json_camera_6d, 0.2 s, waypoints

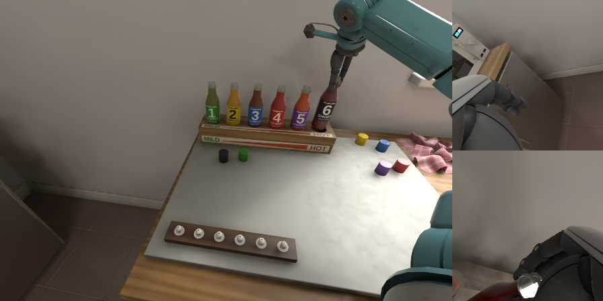R 313 -194 579, 3 76 65, 60 -53 59, 18, tips 15 30 124, 25 63 125, 6 63 126. L -486 153 7, 0 78 63, 58 51 -63, 96, tips 15 12 123, 21 -106 124, 4 -106 125. Base. Head -36 39. Camera 446, 0 -78 -63
{"right": {"position": [0.313, -0.194, 0.579], "rotation": [-0.796, -0.378, 0.473, 0.605, -0.535, 0.590], "gripper": 0.018, "thumb": [0.015, 0.030, 0.124], "index": [0.025, 0.063, 0.125], "middle": [0.006, 0.063, 0.126]}, "left": {"position": [-0.486, 0.153, 0.007], "rotation": [0.814, -0.364, 0.452, 0.581, 0.511, -0.634], "gripper": 0.096, "thumb": [0.015, 0.012, 0.123], "index": [0.021, -0.106, 0.124], "middle": [0.004, -0.106, 0.125]}, "base": [0.000, 0.000, 0.000], "head": [-0.620, 0.676]}

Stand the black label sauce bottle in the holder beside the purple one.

{"right": {"position": [0.314, -0.189, 0.581], "rotation": [-0.811, -0.365, 0.456, 0.584, -0.545, 0.602], "gripper": 0.003, "thumb": [0.016, 0.046, 0.119], "index": [0.023, 0.055, 0.123], "middle": [0.006, 0.054, 0.122]}, "left": {"position": [-0.486, 0.153, 0.007], "rotation": [0.814, -0.365, 0.452, 0.581, 0.511, -0.634], "gripper": 0.096, "thumb": [0.015, 0.012, 0.123], "index": [0.021, -0.106, 0.124], "middle": [0.004, -0.106, 0.125]}, "base": [0.000, 0.000, 0.000], "head": [-0.620, 0.676]}
